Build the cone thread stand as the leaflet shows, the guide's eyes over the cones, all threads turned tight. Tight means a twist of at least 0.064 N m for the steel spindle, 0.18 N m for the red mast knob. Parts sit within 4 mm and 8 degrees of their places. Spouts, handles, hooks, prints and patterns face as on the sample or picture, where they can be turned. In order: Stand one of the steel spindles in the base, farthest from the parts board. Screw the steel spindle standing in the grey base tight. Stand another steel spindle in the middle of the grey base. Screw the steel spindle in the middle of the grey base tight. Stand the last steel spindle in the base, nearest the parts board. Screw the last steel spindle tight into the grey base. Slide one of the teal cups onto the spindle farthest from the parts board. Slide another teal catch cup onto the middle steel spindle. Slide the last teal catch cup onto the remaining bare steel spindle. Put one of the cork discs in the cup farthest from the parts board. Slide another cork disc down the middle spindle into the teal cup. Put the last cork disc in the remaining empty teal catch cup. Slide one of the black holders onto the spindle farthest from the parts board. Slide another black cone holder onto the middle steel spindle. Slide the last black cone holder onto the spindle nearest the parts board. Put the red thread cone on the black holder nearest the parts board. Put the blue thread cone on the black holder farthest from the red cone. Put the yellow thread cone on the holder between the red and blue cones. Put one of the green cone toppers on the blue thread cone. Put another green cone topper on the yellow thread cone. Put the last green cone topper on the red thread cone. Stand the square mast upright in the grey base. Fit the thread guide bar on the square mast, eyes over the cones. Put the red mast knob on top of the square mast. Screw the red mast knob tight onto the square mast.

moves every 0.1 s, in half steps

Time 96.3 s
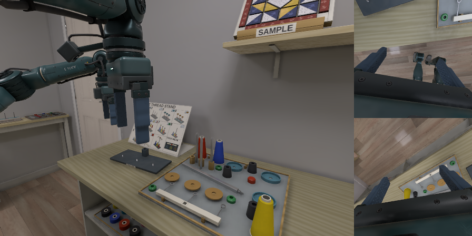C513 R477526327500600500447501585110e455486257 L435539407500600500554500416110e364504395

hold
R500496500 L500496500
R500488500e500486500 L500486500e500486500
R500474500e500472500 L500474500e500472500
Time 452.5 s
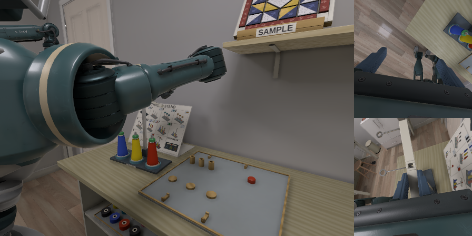C513 R462528463422555529547523585020e521491374 L353501462500600500598500480110e313466403

R498512499503500487500
R497504500507500474500
R496502499508500470500e486456498
R496502499508500470500
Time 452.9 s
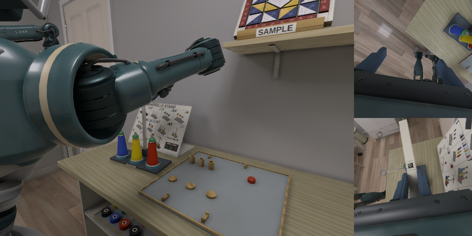C513 R461529463433567532550510586020e520486374 L353501462500600500598500480110e313466403

R496502499508500473500
R496502499507500477500
R498504499505500486500
hold
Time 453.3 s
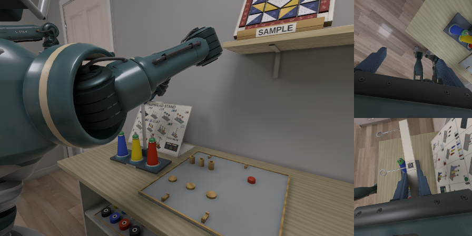C513 R461530463443574535551499586020e517479373 L353501462500600500598500480110e313466403

R502502501
hold
hold
hold
R500500500498500499515
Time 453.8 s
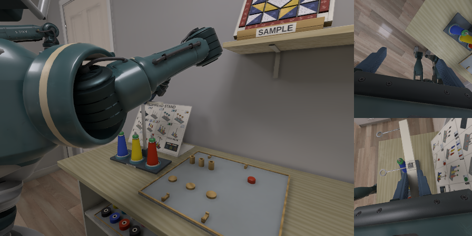C513 R461530463443574535551499586020e517479374 L353501462500600500598500480110e313466403

hold
hold
hold
R501492498
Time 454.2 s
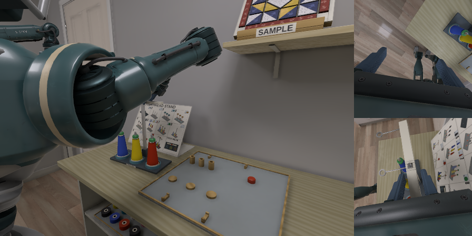C513 R461530463443575534551499586035e517479374 L353501462500600500598500480110e313466403

R507480495
R519464490500500497500
R534450482497500495500
R555454471495500490500
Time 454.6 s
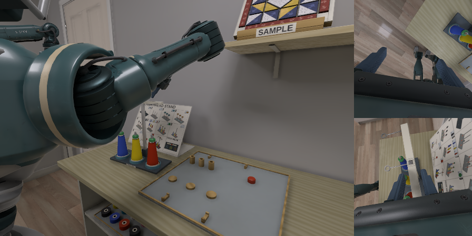C513 R466521460445577533551499586035e518476371 L353501462500600500598500480110e313466403

R577470461492500488500e519480460
R592494453492498485500
R596514451492498485500e534514458
R595532452490500484508e534524461
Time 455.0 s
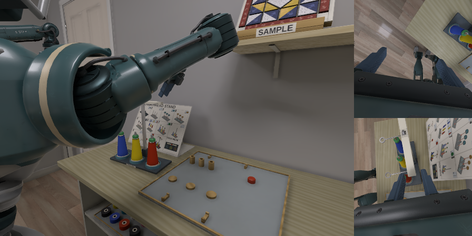C513 R486521450453584528550499587035e524475362 L353501462500600500598500480110e313466403

R590542454490500484500
R588546457492498485500e530530465
R588550457493500486500e530534465
R585556457493500486500e526532467
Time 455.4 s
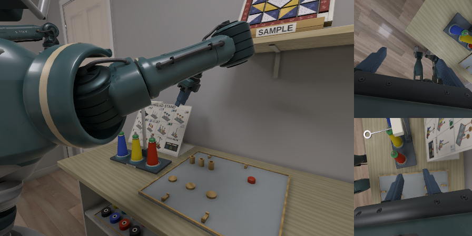C513 R505531440463590523550498587043e530482354 L353501462500600500598500480110e313466403

R582558458492500485500e523536470
R582560458491500486500
R582560460492500488500
R581562462493498486500
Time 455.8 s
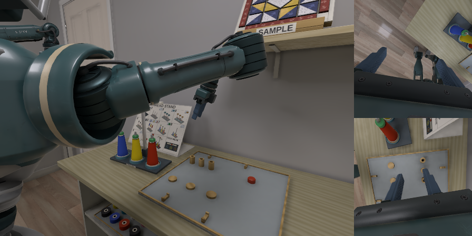C513 R523545431472594517549499587043e535489347 L353501462500600500598500480110e313466403

R580564461493498486500e514534478
R580564461492500488500
R580566461492500488500
R577566461493500486500
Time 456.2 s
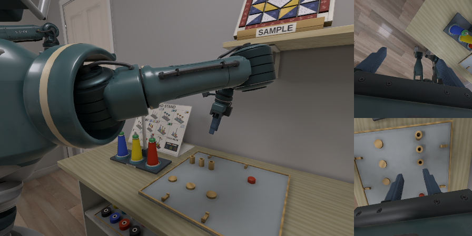C513 R540559422480597512548499588043e538495343 L353501462500600500598500480110e313466403

R575566462493500486500
R577568464493500486500
R577570464492500488500
R575568462492500488500
